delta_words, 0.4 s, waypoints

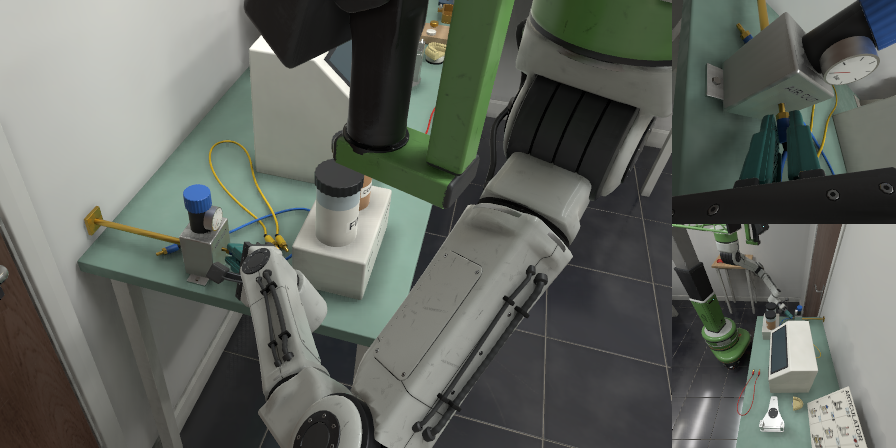R -143 729 725, -50 35 79, 15 -87 48, 13. Base. Camera 1644, 3 67 74, 100 -4 0

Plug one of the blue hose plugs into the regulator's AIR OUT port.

R left 4 up 1 away 1 tipaway 0 close 12 B500500500
